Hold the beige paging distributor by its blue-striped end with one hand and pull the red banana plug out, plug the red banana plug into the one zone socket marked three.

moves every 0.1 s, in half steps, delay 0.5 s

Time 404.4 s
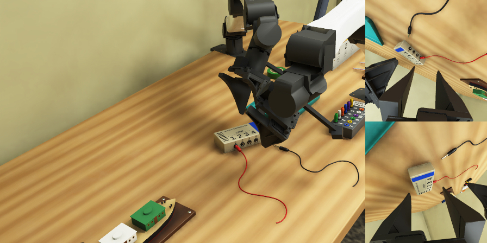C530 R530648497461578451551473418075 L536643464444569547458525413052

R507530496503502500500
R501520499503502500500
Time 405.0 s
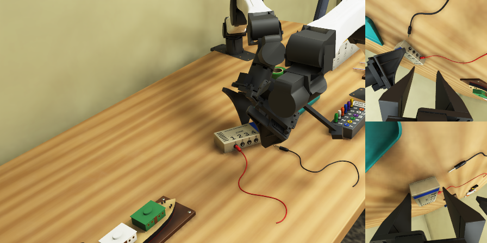C530 R532658496460580454549477416075 L536643464444569547458526413052

R485508538520482514500
R486506534519482513500
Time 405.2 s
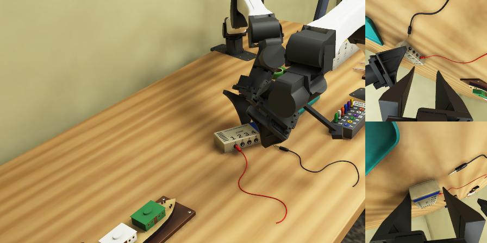C530 R532659496460580455549477416075 L536643464444569547458526413052

R485502524513486510500
R489500520510490507500
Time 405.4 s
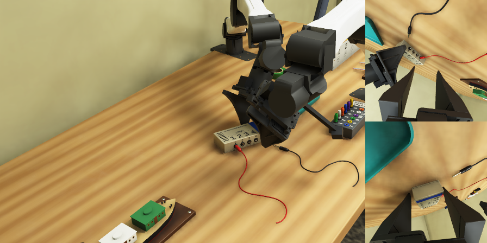C530 R531660498459581457553483417075 L536643464444569547458526413052

R494500509
R499500499
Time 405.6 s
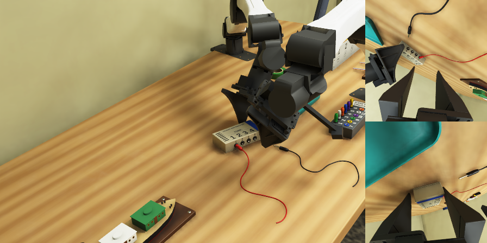C530 R530660501458581459557488419075 L536643464444569547458526413052

hold
hold
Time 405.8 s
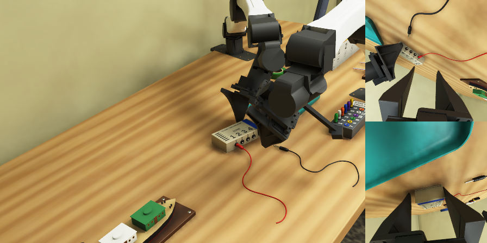C530 R529661503458582461562494422075 L536643464444569547458526413052

R496504501
hold
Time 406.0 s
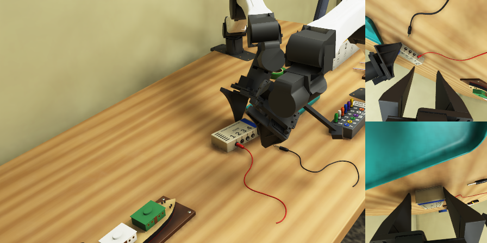C530 R529661505458582462565498424075 L536643464444569547458526413052

R499504501
hold
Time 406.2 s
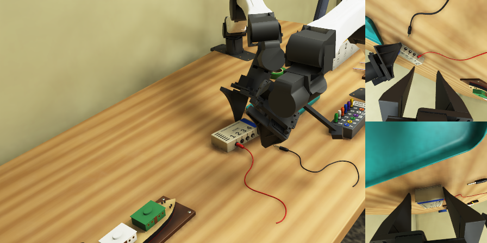C530 R529661504458582461565498424075 L536643464444569547458526413052

R496504501501500501460
R496506501501500501460
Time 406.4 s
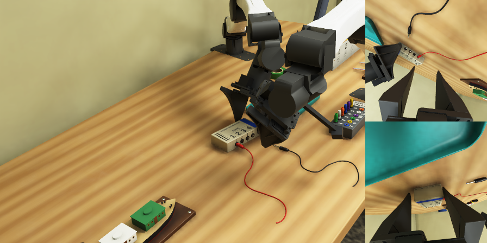C530 R529661504458582461564497424075 L536643464444569547458526413052

R496506501501500501460
R500506503501500501490
R497506503501500501490
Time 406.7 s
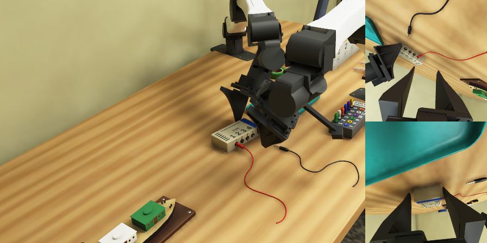C530 R529661504458582461565497424075 L536643464444569547458526413052

R494506503501500501490
hold
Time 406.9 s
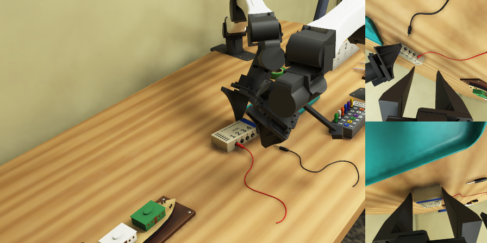C530 R529660504458582461565497424060 L536643464444569547458526413052

hold
hold
hold
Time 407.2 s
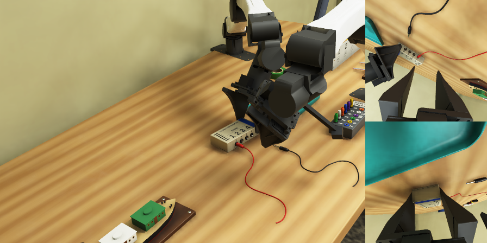C530 R529660504458582461565497424060 L536643464444569547458525413052

R497494503496496496500 L492486517506502500472
R499478504489490489500 L483470540511502500500
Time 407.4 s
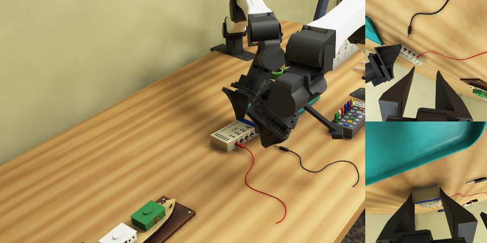C530 R529660504458582461565497424060 L536643464444569547458526413052

R502458513483484480500 L475456565514502500500
R502436518477482478500 L468454584516504498500
R500418523473482479500 L466458590516506498500
R499410524470484479500 L468468581514504500500
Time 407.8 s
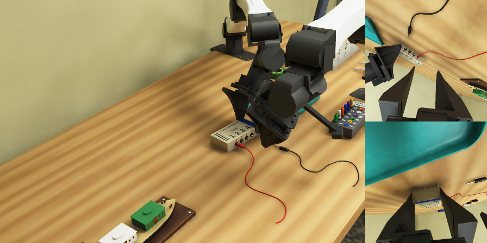C530 R529661504458582461565497424060 L536643464444569547458525413052

R499422518474486483500 L478480560511502500500
R499444513479490488500 L486488540508502500500
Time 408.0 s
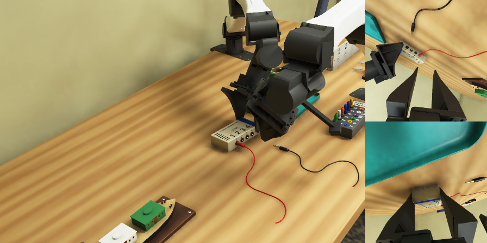C530 R529659505464582457568491427060 L534639469445566551457529415024

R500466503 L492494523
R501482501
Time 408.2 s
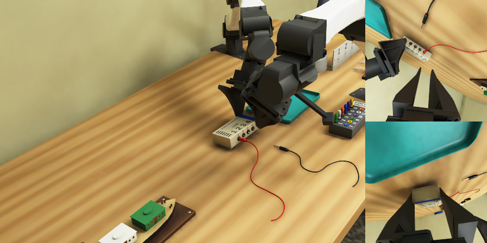C530 R529655508473583450571482432060 L530636478447564555456534417024

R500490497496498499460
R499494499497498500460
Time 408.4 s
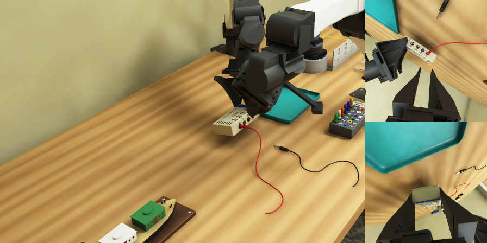C530 R529648511482580443573472437060 L528633485447562558455538419024

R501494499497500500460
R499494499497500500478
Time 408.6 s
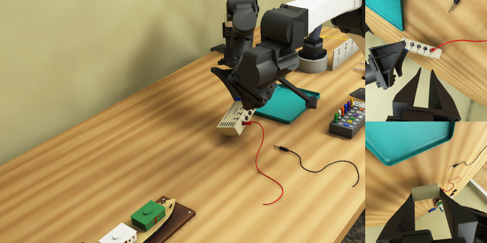C530 R529645512486578439573467441060 L527633488448561560455540420024

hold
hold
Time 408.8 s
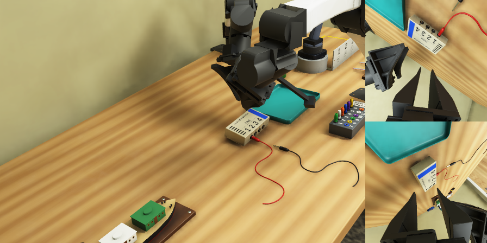C530 R529643513487577437573465442050 L527633488448560561455541421024

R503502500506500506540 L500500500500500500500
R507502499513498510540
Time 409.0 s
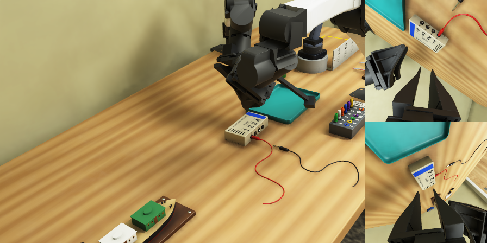C530 R529643513487577437574465442022 L527633488448561560455541421024

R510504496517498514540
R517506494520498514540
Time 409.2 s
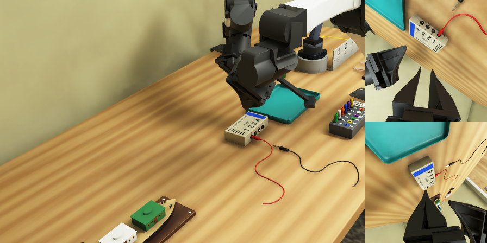C530 R529643512487576437574464442000 L527633488448561561455541421024

R518518496521496515533
R518526496521496515500
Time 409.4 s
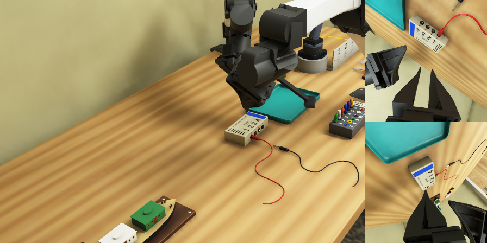C530 R530644513487576437574465442000 L527633488448561560455541421024

R516536498521498515500
R513542498520498514500
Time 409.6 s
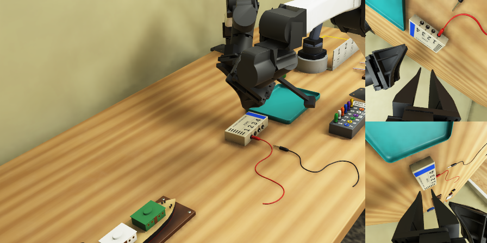C530 R530643512483579442576472441042 L527633488448561561455541421024

R507550499514498511500
R503552500510498507500
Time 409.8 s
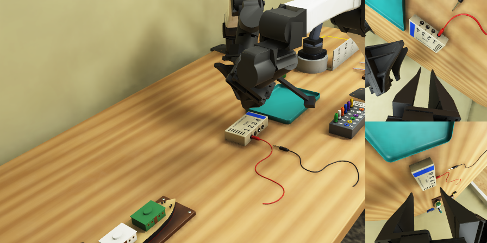C530 R532644511480582447577480440075 L527633488448561560455541421024

R501548501507498504500
R501542499
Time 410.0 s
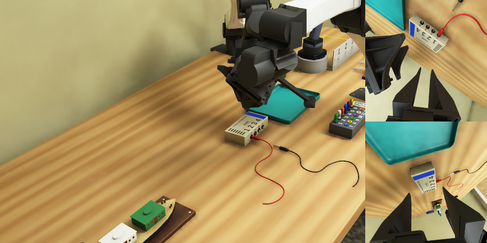C530 R533646511477584451579486440075 L527633488448561560455541421024

R501534501501500501500
R501528501
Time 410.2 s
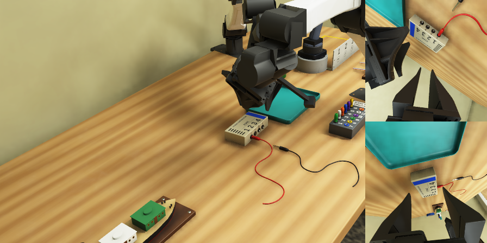C530 R534650511474586456579493439075 L527633488448561561455541421024

hold
hold
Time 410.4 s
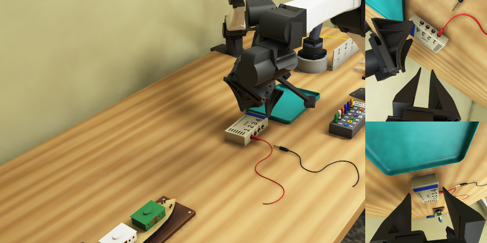C530 R535656511472587459580497440075 L527633488448561560455541421024

hold
R501504499500500500460
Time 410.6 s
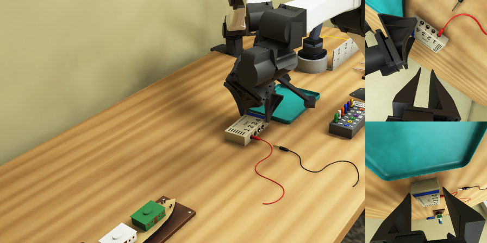C530 R535658511472587459580497440075 L527633488448561561455541421024

R501504499500500500460
R503504500500500500460
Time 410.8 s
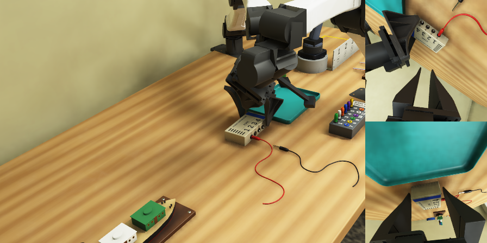C530 R535661511472587459580497440075 L527633488448561560455541421024

R501504499500500500490
R503504500501500501490
R503504500500500500490
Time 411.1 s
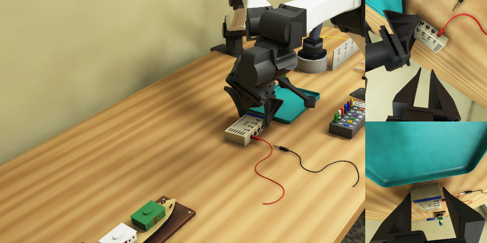C530 R534661511472587459580497440075 L527633488448561560455541421024

R500504500500500500500
hold
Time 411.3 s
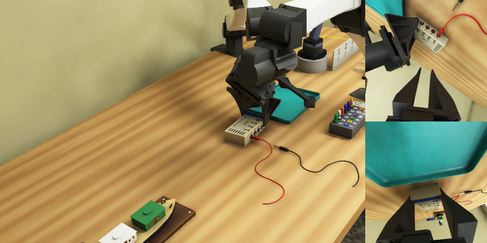C530 R535661511472587459580497440060 L527633488448561560455541421024

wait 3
R501492499497500497500
R501480499494500492500
R506470500490498487500
R503460497487500487500
R500460494
hold
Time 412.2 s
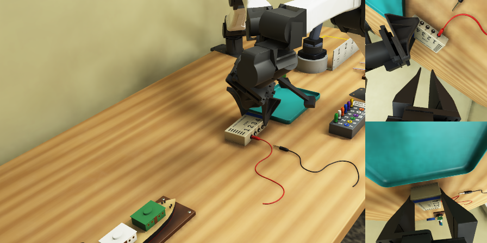C530 R535661511472587459580497440060 L527633488448561560455541421024

hold
hold
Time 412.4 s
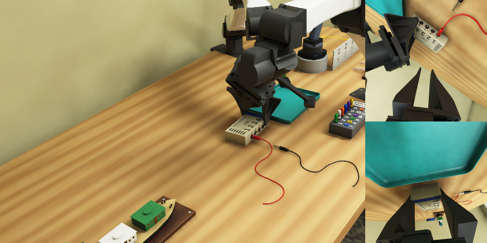C530 R534660511474587459580495440060 L527633488448561560455541421024

R497468489487500493500 L503500500
R494458489484500487500 L506500500
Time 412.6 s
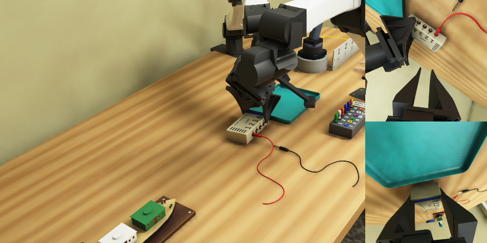C530 R535658513478588457579490440060 L527633488448561560455541421024

R494446489481502485500 L511500503500500500500
R493440487480502483500 L516498501
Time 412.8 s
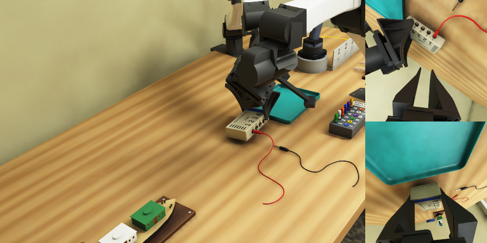C530 R535657512479588457579490440060 L527633488448561561455541421024

R493438490480502483500 L518496498499498501500
R493442490480500483500 L516496498
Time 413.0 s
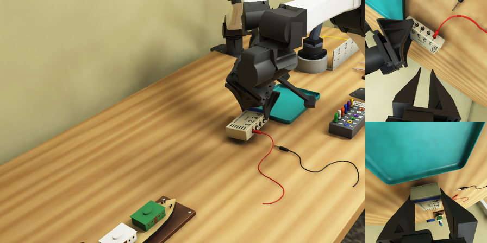C530 R535657512480587456579488440060 L527633488448561560455541421024

R496452490483500486500 L513496498499498501500
R496464490484500490500 L507498499
